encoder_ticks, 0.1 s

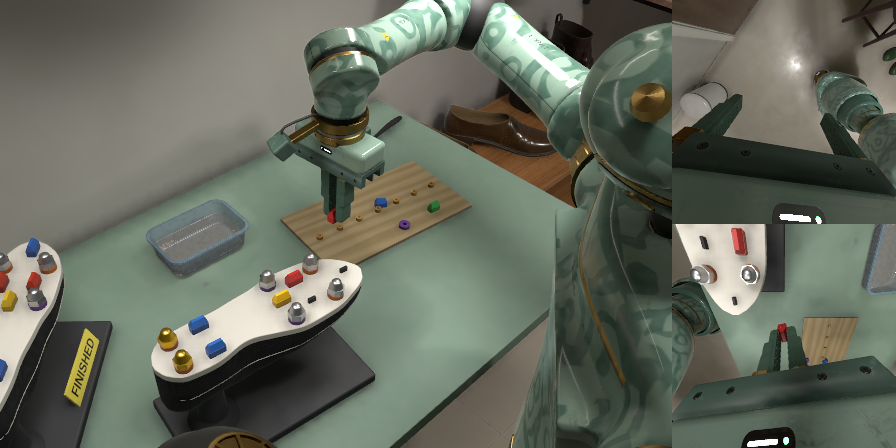R joints 113 54 -89 122 -117 116 -33, 424 -220 206, 0 0 -100, 89 -46 0, 11. L joints 126 13 70 109 24 116 14, 202 580 300, 0 0 -100, 0 -100 0, 110. Torso joints 260. Base. Camera 273 466 787, 16 -74 -66, -97 -23 2
3336,2660,1031,3431,714,3373,1669,11,3479,2191,2842,3293,2319,3367,2207,110,260,0,0,2048

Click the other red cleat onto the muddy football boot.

3323,2551,1066,3409,720,3384,1816,0,3480,2192,2843,3292,2318,3367,2207,110,260,0,0,2048
